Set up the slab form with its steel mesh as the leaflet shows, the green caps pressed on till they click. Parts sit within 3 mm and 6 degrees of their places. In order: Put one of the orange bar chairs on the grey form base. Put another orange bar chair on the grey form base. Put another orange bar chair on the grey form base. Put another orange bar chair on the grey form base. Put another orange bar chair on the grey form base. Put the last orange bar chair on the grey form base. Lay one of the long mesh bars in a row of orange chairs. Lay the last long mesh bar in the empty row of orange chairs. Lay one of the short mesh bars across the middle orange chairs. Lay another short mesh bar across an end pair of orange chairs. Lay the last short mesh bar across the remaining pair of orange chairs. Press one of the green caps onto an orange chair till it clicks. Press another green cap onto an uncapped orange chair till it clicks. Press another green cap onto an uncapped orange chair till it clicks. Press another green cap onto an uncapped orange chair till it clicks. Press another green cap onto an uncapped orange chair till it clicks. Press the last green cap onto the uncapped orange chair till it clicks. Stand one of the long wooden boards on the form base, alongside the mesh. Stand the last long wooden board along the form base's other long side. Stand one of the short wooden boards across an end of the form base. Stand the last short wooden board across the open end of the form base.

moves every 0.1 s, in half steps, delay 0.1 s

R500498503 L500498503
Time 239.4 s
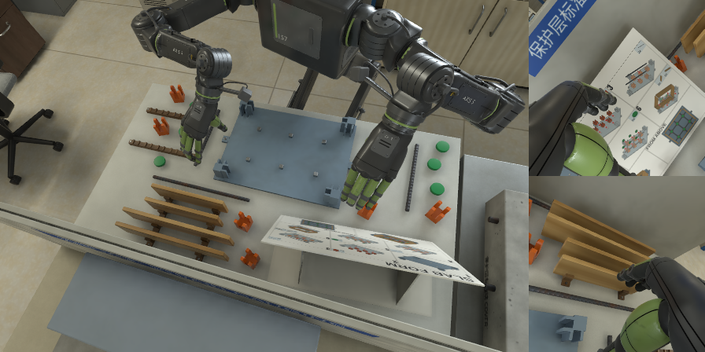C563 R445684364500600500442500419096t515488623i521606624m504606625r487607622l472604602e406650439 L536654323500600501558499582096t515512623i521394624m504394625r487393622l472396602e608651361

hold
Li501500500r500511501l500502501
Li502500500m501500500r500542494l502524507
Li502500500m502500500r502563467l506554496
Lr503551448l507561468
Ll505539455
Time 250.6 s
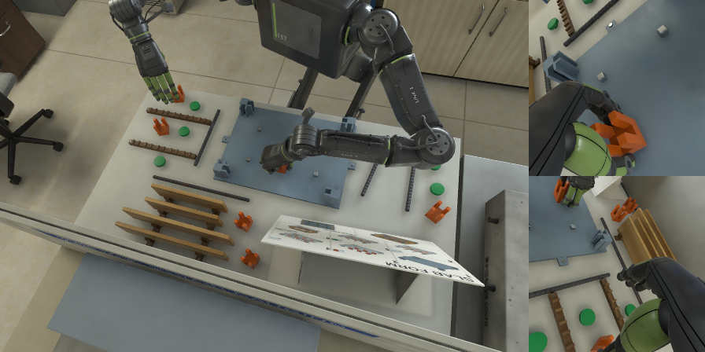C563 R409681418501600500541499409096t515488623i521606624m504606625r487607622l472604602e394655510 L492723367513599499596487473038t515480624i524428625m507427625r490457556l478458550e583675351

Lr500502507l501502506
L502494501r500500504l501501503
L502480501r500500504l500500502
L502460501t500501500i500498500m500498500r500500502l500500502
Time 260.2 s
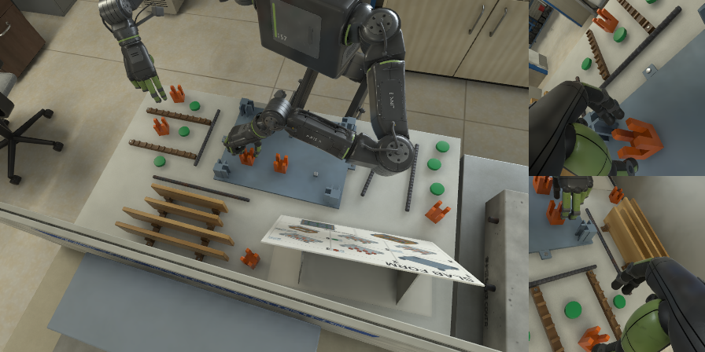C563 R399681414501600499533499406067t515506624i524586626m506589625r490540566l479539559e393655507 L466710375495599484596501473049t515485624i524421625m507421625r490460566l479461559e560676347

R456566478499512502500t500504500i500498500m500496500 L537402480506494499500
R471580486499512502500t500503500i500497500r500501499 L552412469507494497500
R486584492499514502500t500501500i500499500r500501500 L569428459507494497500
R494578495499514502500t500504500i500497500m500497500r500500499e503510507 L580446451507492497500
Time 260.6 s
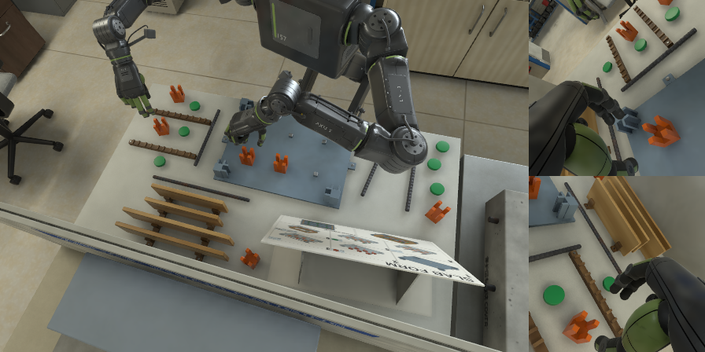C563 R389695409501600499524499403053t515513624i524581626m506581625r490540566l479539559e392659504 L473690371497599488597500477049t515485624i524421625m507421625r490460566l479461559e565665345

R500562497499512502500t500499500i500501500m501499500r500500501 L585464448507492497500e588478515
R500546500500510500500t500499500 L590476444507494497500e597480523
R502524501i500501500 L591486443506494499500
L591494443506494499500
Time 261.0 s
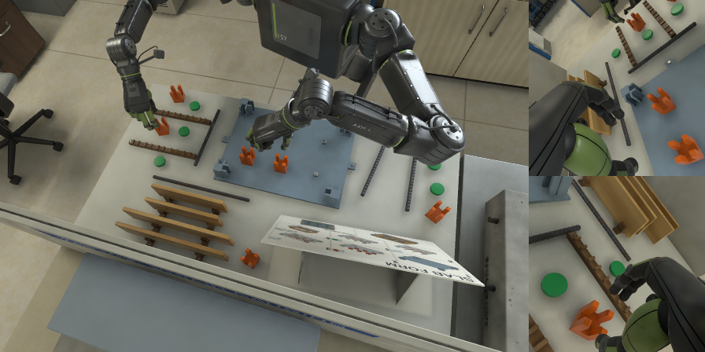C563 R388709408501600499515499401051t515514624i524580626m507580625r490540566l479539559e393661506 L490681360499600493598500483049t515485624i524421625m507421625r490460566l479461559e584660348

L590500444507494497500
L585504448507494497500
R502498501 L571504457507492497500
L552502469506492499500
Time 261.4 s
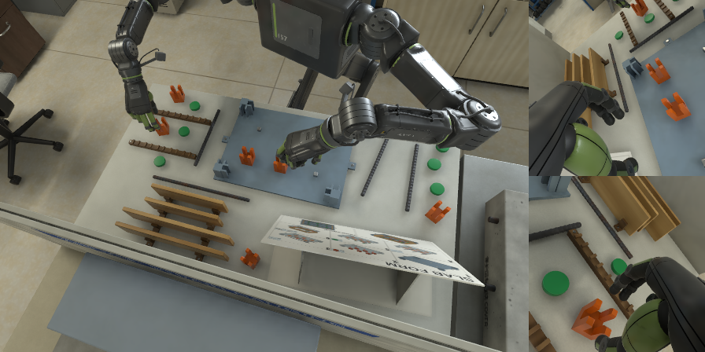C563 R388710408501600499515499401052t515513624i524580626m507580625r490540566l479539559e393662506 L509681348499600498599500487049t515485624i524421625m507421625r490460566l479461559e602659356

L528500486
L508498496
hold
hold
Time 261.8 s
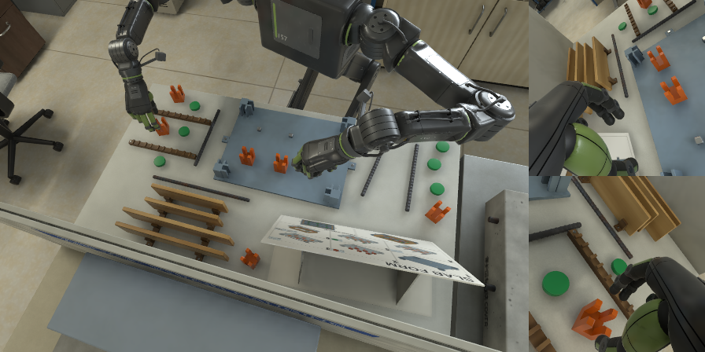C563 R388710408501600499515499401052t515513624i524580626m507580625r490540566l479539559e393662506 L516682344500600500600500491049t515485624i524421625m507421625r490460566l479461559e607657360

hold
hold
R500496503
R502496504
hold
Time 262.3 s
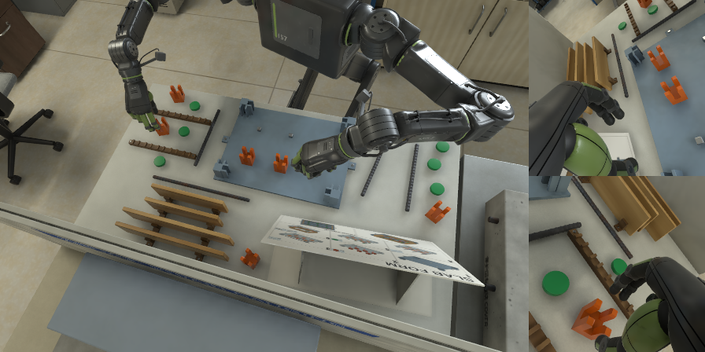C563 R388710408501600499515499401052t515513624i524580626m507580625r490540566l479539559e393662506 L516682343500600500600500491049t515485624i524421625m507421625r490460566l479461559e607658360

R502496501
hold
hold
R502516501499502502500
R502534501
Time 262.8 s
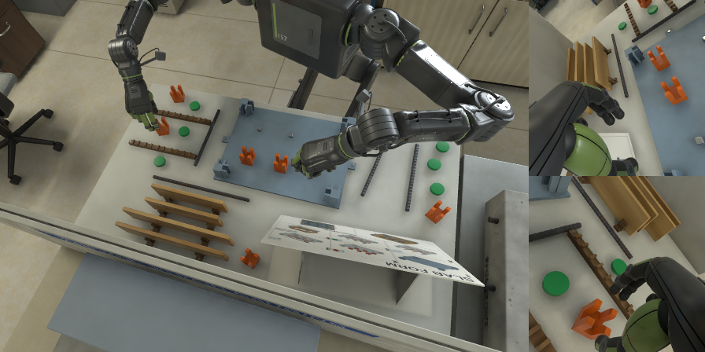C563 R388710408500600499515499401052t515513624i524580626m507580625r490540566l479539559e393662506 L516682343500600500600500491049t515485624i524421625m507421625r490460566l479461559e607658360

R502544501
R500542500t500501500i500499500m500499500
R500538500t500506500i500497500m500497500r500500499
R502532501t500505500i500495500m500495500
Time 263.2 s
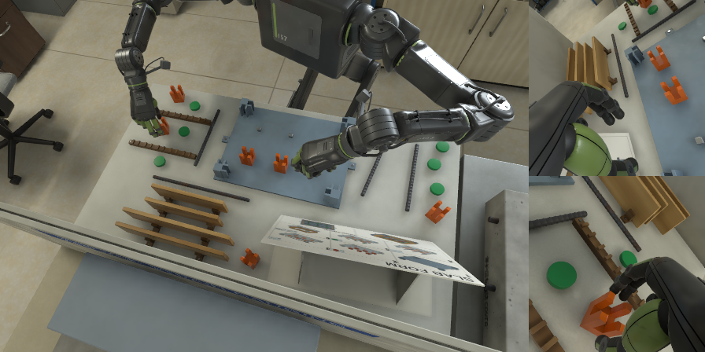C563 R388719408500600499514499401051t515514624i524580626m507579625r490540566l479539559e393664506 L516682343500600500600500491049t515485624i524421625m507421625r490460566l479461559e607658360

R502522501t500505500i500495500m500495500
R502512501t500504500i500494500m500495500
Rt500504500i500494500m500495500
Rt500504500i500494500m500495500
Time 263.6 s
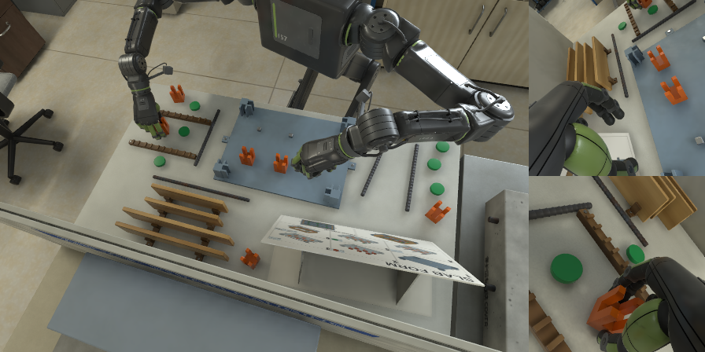C563 R388724408500600499514499401038t515520624i524573626m507573625r490540566l479539559e393666505 L516682343500600500600500491049t515485624i524421625m507421625r490460566l479461559e607658360

Rt500504500i500494500m500495500
Rt500499500i500499500m500495500
Rt500504499i500497499m500498499
Rt501512497i499495498m499497498r500500498l500500498
R500494503t501519496i499492498m499495498r500500497
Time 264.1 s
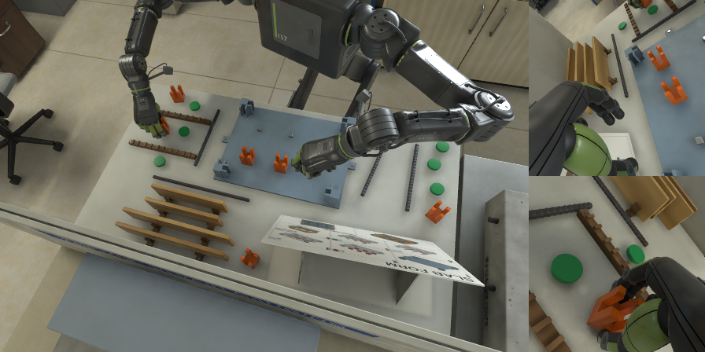C563 R388724408500600499514499401034t515520625i524569626m507568626r490540566l479539559e393666505 L516682343500600500600500491049t515485624i524421625m507421625r490460566l479461559e607658360

R503480502502496501500t501518496i499491498m499493498l501500497
R510464500500492500500m500492498r500500497
R534454497500484500500r500500497l501501498
R561450495500476500500m500492497l500500498
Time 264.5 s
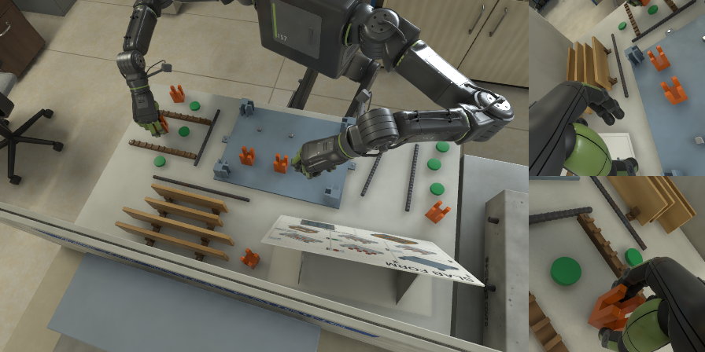C563 R388720408500600499517499401031t515523624i524569625m506569625r490540563l479539556e393665505 L516682343500600500600500491049t515485624i524421625m507421625r490460566l479461559e607658360

R585454492500472500500i499490498r500500497l500500498
R597466492500472500500
R603474491500472500500r500501497l500501498
R607480491500472500500 L502498501
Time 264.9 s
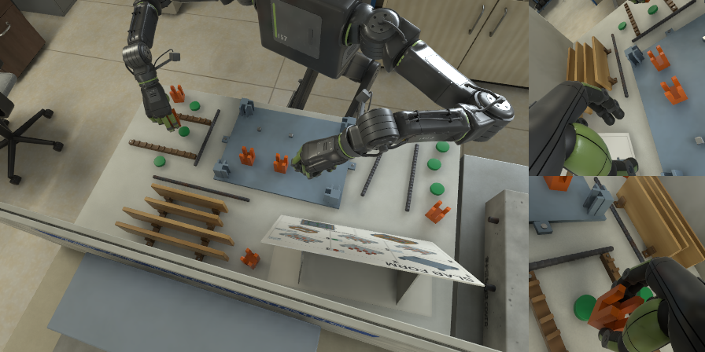C563 R405712406499600499535499406031t515523624i524568626m506569625r491540559l479540554e393664503 L516682343500600500600500491049t515485624i524421625m507421625r490460566l479461559e607658360

R609484490500472500500e493502458
R607486489500472500500t502517496r499501499l500501499
R606490490501472498500
R605494492501474498500
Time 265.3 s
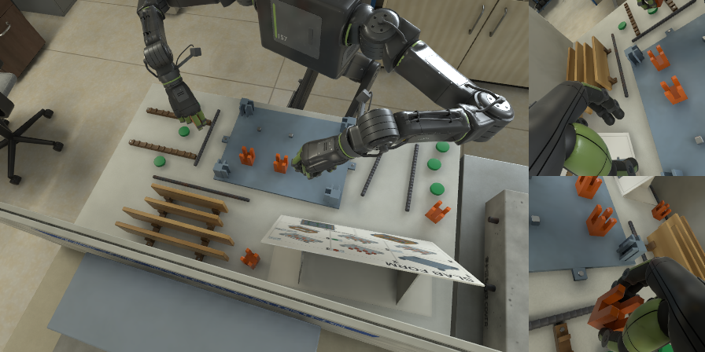C563 R428708403499600499554500416031t515523624i524568626m506569625r490541557l479541552e391665494 L516682343500600500600500491049t515485624i524421625m507421625r490460566l479461559e607658360

R607494491500472500500r500501499l500501499
R607496491500472500500
R609498490498472499500
R607500489498472499500
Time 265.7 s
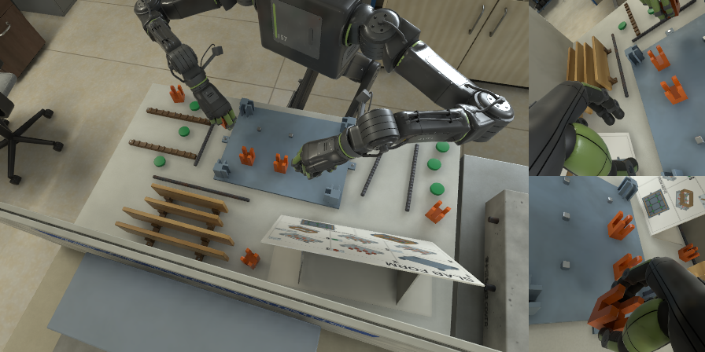C563 R451708401499600500570500429031t515523624i524568626m506569625r490542556l478542551e392668479 L516682343500600500600500491049t515485624i524421625m507421625r490460566l479461559e607658360

R606502490500474500500e524510409
R605506492500474500500e534510406
R605510492498472499500e539512409
R603514491500472497500
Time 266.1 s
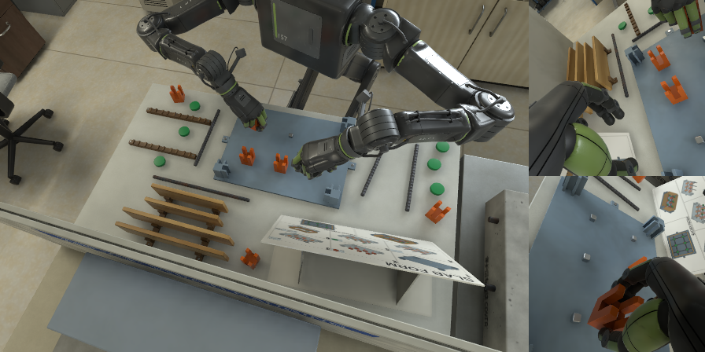C563 R474709398499600500583500444031t515523624i524568626m506569625r490542556l478542551e397671459 L516682343500600500600500491049t515485624i524421625m507421625r490460566l479461559e607657360

R597516492498472499500
R588522495500474500500
R562528496500476500500
R534530497498480499500
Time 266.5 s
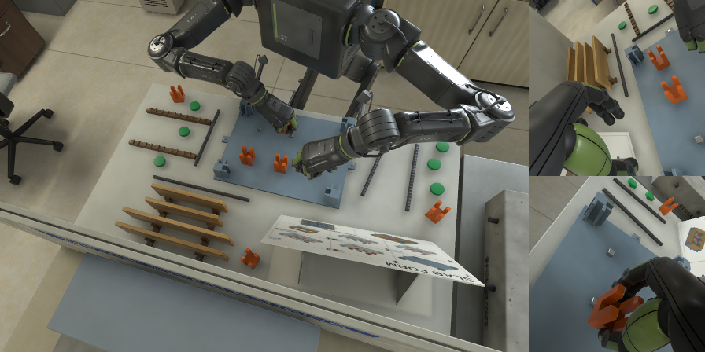C563 R495713395500600500593500462031t515523624i524568626m506569625r490542556l478542551e408675441 L516682343500600500600500491049t515485624i524421625m507421625r490460566l479461559e607658360

R513520502498488499500
hold
hold
L500498503
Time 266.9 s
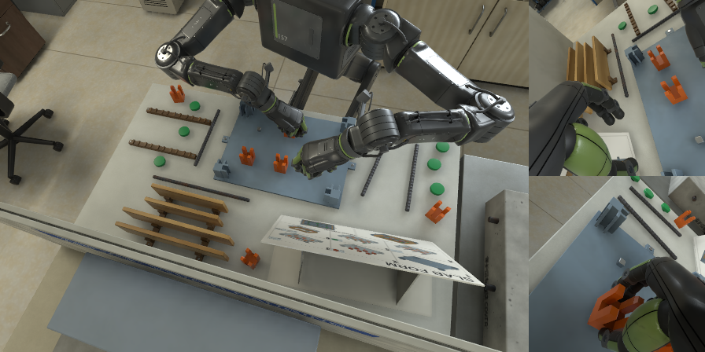C563 R500717395500600499596500472031t515523624i524568626m506569625r490542556l478542551e412678438 L516682343500600500600500491049t515485624i524421625m507421625r490460566l479461559e607658360

hold
hold
R499498502
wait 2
R498498503
hold
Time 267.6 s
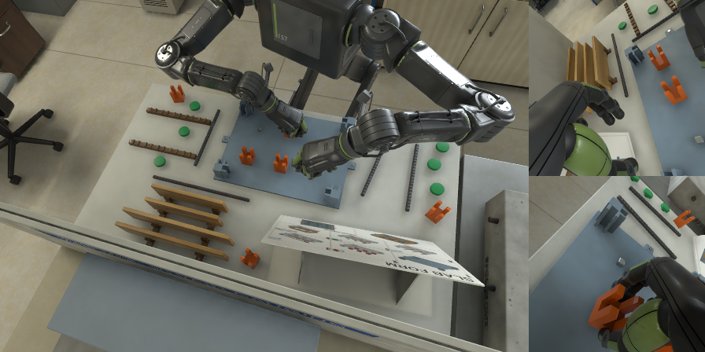C563 R500717395500600499596500471031t515523624i524568626m506569625r490542556l478542551e412678438 L516682343500600500600500491049t515485624i524421625m507421625r490460566l479461559e607658360

hold
R500502503502500497500
R502506501506502495500
R500508500
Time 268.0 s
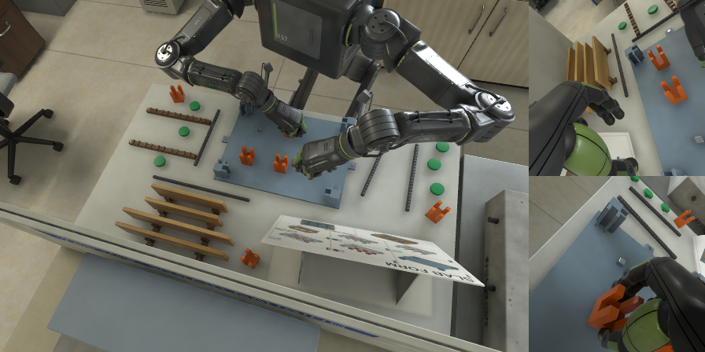C563 R500718395501600500596499471031t515523624i524568626m506569625r490542556l478542551e412678438 L516682343500600500600500491049t515485624i524421625m507421625r490460566l479461559e607658360

R500510500501500498500
R500512503
R499514504
R499512504
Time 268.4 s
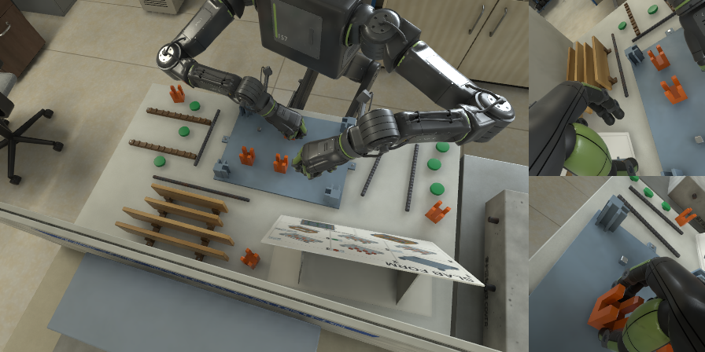C563 R500720395503600502596498471031t515523624i524568626m506569625r490542556l478542551e412680439 L516682343500600500600500491049t515485624i524421625m507421625r490460566l479461559e607658360

R499510502
hold
hold
Rt501513497i498493498m500495498r500501500
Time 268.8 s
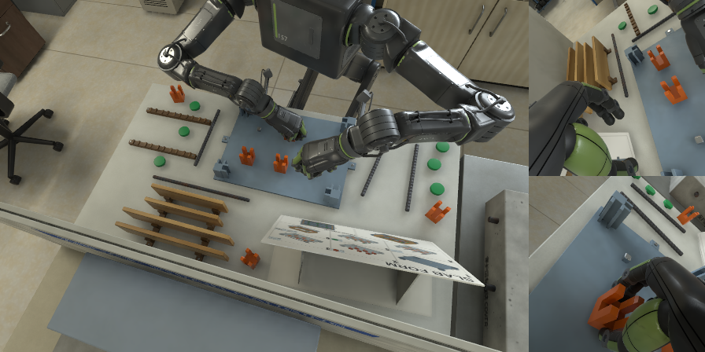C563 R500722395503600502596498471031t515522624i524568626m506569625r490542556l478542551e412681440 L516682343500600500600500491049t515485624i524421625m507421625r490460566l479461559e607658360

R500498503t500504499i499497499m500498499r500501500
Rt500499500i500501500m500501500r500499500
Rt500497500i501503500m500503500r500499500
Rt500496500i501505500m500505500
Rt500492500i500511500m500509500r500499504l501498502
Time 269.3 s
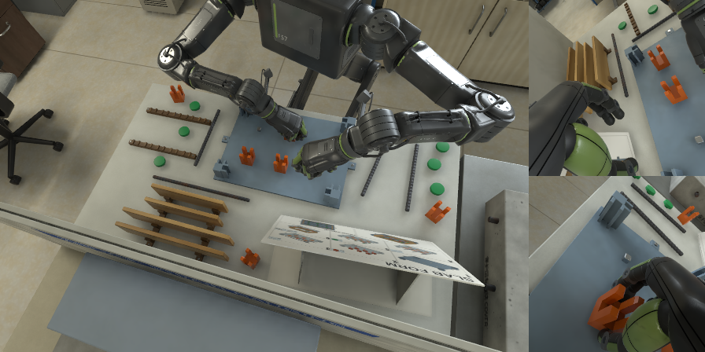C563 R500722395502600502596498471036t515520624i524570626m507571625r490542556l478542551e412681439 L516682343500600500600500491049t515485624i524421625m507421625r490460566l479461559e607658360

Rt500495500i500508500l500499503
Rr500499507l501498505
R499494502m500501500l500499503 L503498502500498500500t500501500i500499500m500499500
R499478502i499500500r500500504l501498503 L518498499500490500500
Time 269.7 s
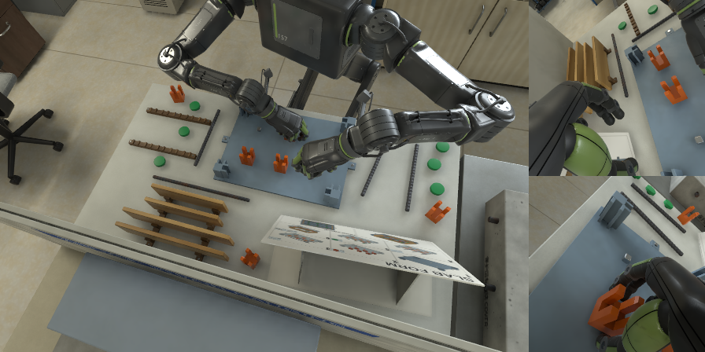C563 R500722395502600502596498471050t515514624i524579626m507579625r490541562l479540555e412681439 L516682343500600500600500491049t515485624i524421625m507421625r490460566l479461559e607658360

R498456503l501499503 L538496495500482500500
R499428504500504500500r500500502 L564494490500478500500
R495408504500510500500t500501500l500500502 L587494486500476500500
R480398508500516500500 L599494483498476499500
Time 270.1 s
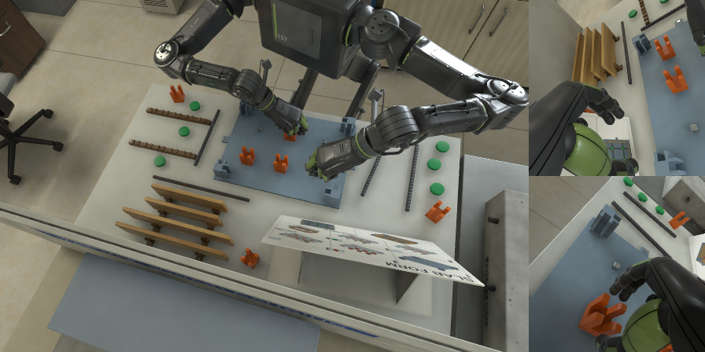C563 R499711395503600502595498469050t515514624i523579626m507579625r490541565l479539558e411677438 L526681341500600501600500504051t515486624i524420625m507420625r490460566l479461559e614655366

R459398512499520502500l500500501 L605494482498478499500
R437410519499524502500e457440538 L605496482501478498500
R420426521500524500500e451450558 L606498480501476498500e543470581
R406442524500524500500 L606502480500476500500
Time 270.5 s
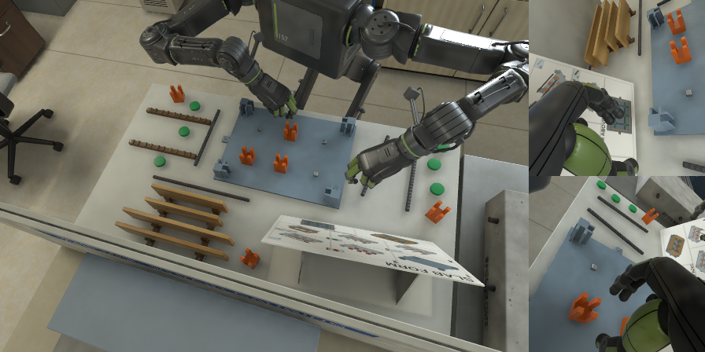C563 R489691398502600501589498454049t515515624i523579626m507579625r490540566l479539559e405665442 L549681337500600501598500521051t515486624i524420625m507420625r490460566l479461559e628645384

R398454525500524500500 L606506480500476500500
R394468527502524501500 L605512482500478500500
R391476527502524501500 L605516482498478499500
R390484526502524501500 L603524481500476497500
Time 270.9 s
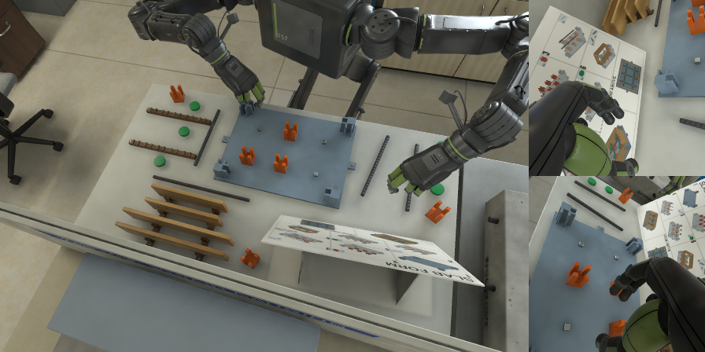C563 R468682403503600501579498439049t515515624i523579626m507579625r490540566l479539559e395659461 L572683332499600501593501538051t515486624i524420625m507420625r490460566l479461559e634641400

R390488526499524502500 L598534480501476498500
R390494526499524502500 L590550481501478498500
R388498528502524501500 L581564484498478499500
R388500528502524501500e502490593 L563576489498476499500
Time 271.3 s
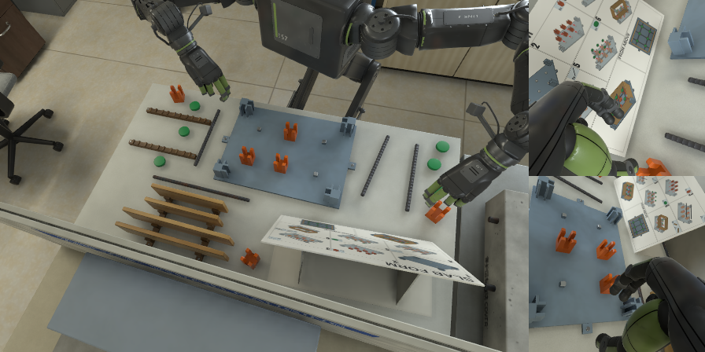C563 R444680409502600500567498426049t515515624i523579626m507579625r490540566l479539559e390659484 L592693328500600501585500553051t515486624i524420625m507420625r490460566l479461559e636640409

R390500526499524502500e507490582 L541580491500476500500
R391502525499522502500e510492571 L521572495501480498500
R395504525502524501500e511492563 L507556500500482497500
R412504520502524501500 L500528500
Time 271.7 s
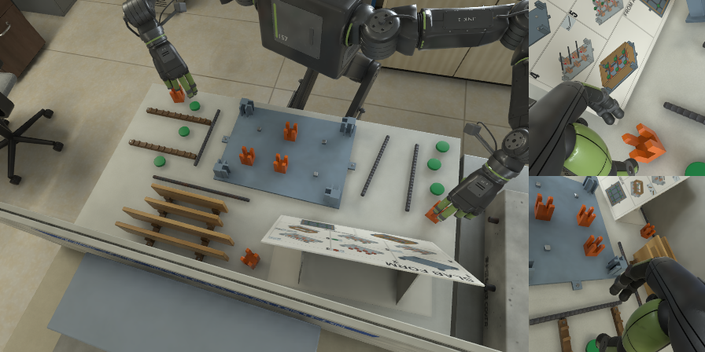C563 R421680415501600499553499415049t515515624i523579626m507579625r490540566l479539559e392657502 L601709327500600501575500566051t515486624i524420625m507420625r490460566l479461559e636641410

R432504515502522501500 L497508500500496500500
R463502507500514500500
hold
hold
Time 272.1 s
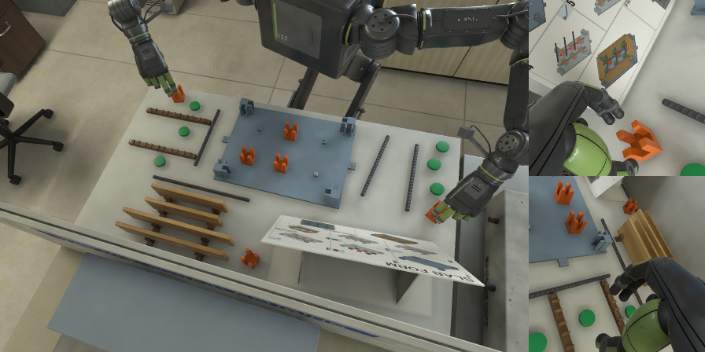C563 R409681418501600499542499409049t515515624i523579626m507579625r490540566l479539559e393656509 L601711327500600501573500569051t515486624i524420625m507420625r490460566l479461559e636641410

R500498500
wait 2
L497498500
R498502499 L496498499
hold
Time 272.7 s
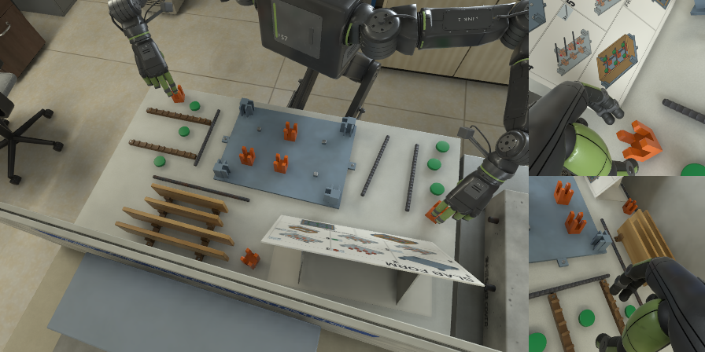C563 R409681418501600500542499409049t515515624i523579626m507579625r490540566l479539559e394656509 L601711327500600501573500569051t515486624i524420625m507420625r490460566l479461559e636641410

hold
hold
L497514500498500499500
L497530500
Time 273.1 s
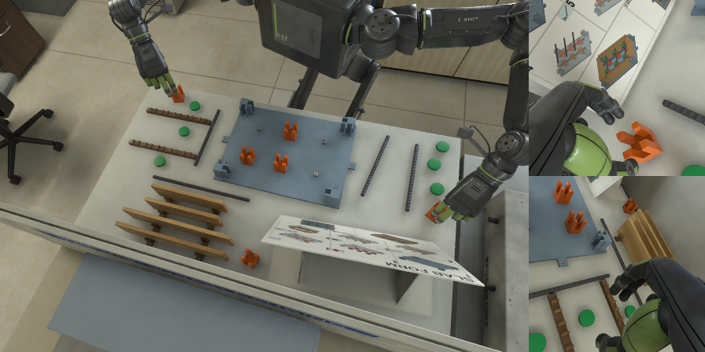C563 R409681417501600500542499409049t515515624i523579626m507579625r490540566l479539559e393656509 L600711327500600501573500569051t515486624i524420625m507420625r490460566l479461559e636641410

L497540500
L498542499t500499500m500501500
L498540499t500494500i500503500m500503500r500500499
L500532500t500495500i500505500m500505500r499500500
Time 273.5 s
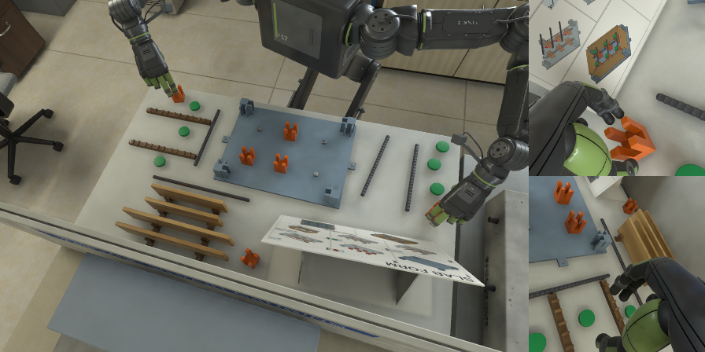C563 R409681417501600500542499409049t515515624i523579626m507579625r490540566l479539559e393656509 L600719327500600500573500569051t515486624i524420625m507420625r490460566l479461559e636643408

L499520502t500495500i500505500m500505500
L499510502t500496500i500505500m500505500
L497504500i500505500m500505500
Lt500497500i500505500m500505500r501500500
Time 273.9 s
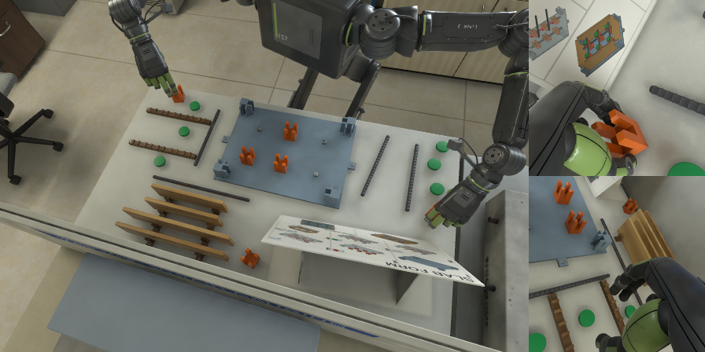C563 R409681417501600500542499409049t515515624i523579626m507579625r490540566l479539559e393656509 L600724327500600500573500569039t515480624i524426625m507426625r489460566l479461559e636644407

Lt500497500i500505500m500505500
L500498500t500501500i500505500m500505500
Lt500497499i500502499m500502499
Lt501489498i500503499m499503498r500500498l500499498
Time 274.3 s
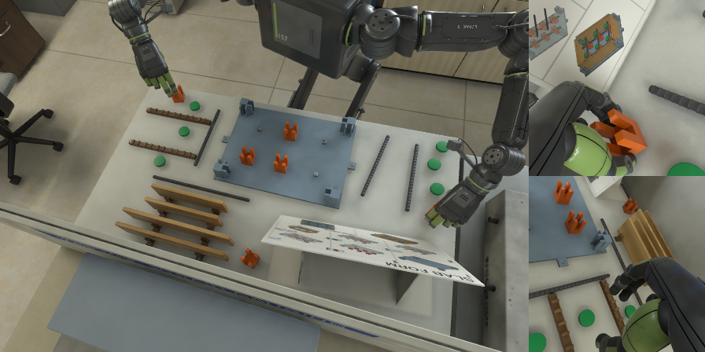C563 R409681417501600500542499409049t515515624i523579626m507579625r490540566l479539559e393656509 L600725327500600500573500569034t515480624i524431626m507431626r490460566l479461559e636644406

L499496502t501481496i499505498m499505497r500500497l501500497
L497482500500504500500t501482496i499507498m500507497l501500497
L493464503500510500500i499509498m500508498r500500497l501500497
L475448511500518500500r500500497
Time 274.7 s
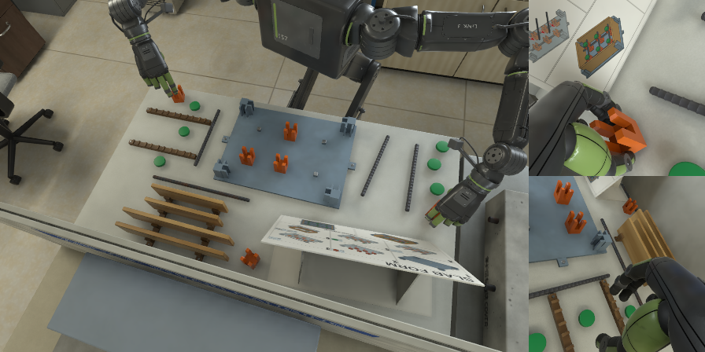C563 R409681417501600500542499409049t515515624i523579626m507579625r490540566l479539559e393656509 L600723327500600500574500567031t515477624i523431625m506431625r491460563l479461556e636644407

L450440521500526500500l500500498
L427448529500530500500r500500497l500500498
L411458534500532500500
L403468538500532500500r499499497l500499498
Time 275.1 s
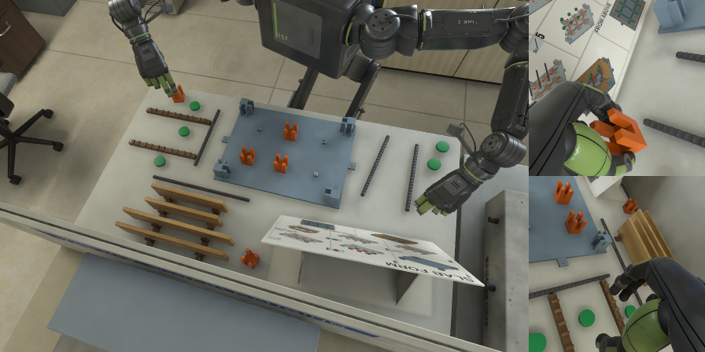C563 R409681417501600500542499409049t515515624i523579626m507579625r490540566l479539559e393656509 L588712331500600500586500552031t515477624i524431625m506431625r491460560l479461554e636643408

L403476538501532498500
L402480540500532500500
L402484540500530500500r500499499l500499499
L402488540502530501500
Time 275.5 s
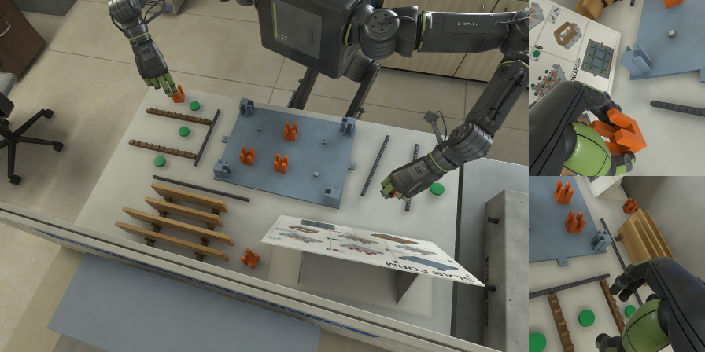C563 R409681417501600500542499409049t515515624i523579626m507579625r490540566l479539559e393656509 L568707340501600499595499530031t515477624i524431625m506431625r490459557l479460552e635642404

L400492539502532501500
L400496539500532500500r500499499l500499499
L402498540500532500500
L402500540500530500500
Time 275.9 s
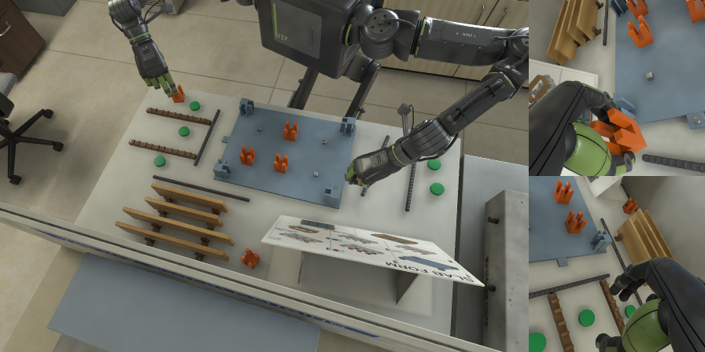C563 R409681417501600500542499409049t515515624i523579626m507579625r490540566l479539559e393656509 L547705348501600500600499507031t515477624i524431625m506431625r490458556l478458551e631645392

L400502539500530503500
L402506540500532503500
L407514539500530500500
L432528530500524500500
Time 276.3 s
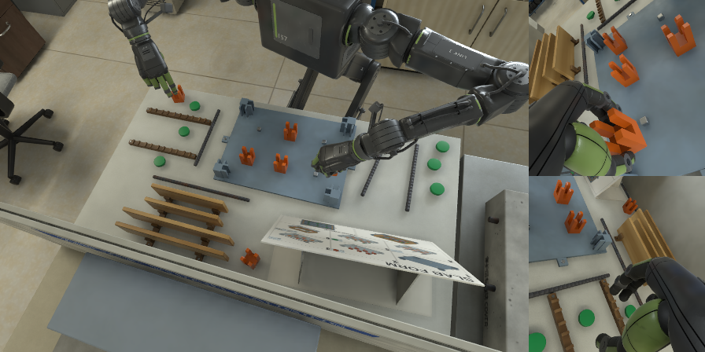C563 R409681417501600500542499409049t515515624i523579626m507579625r490540566l479539559e393656509 L526707357500600500599499484031t515477624i524431625m506431625r490458556l478458551e622652374

L461540516500518500500
L485546507500510500500e481510482
L496542502499504502500
L501526498
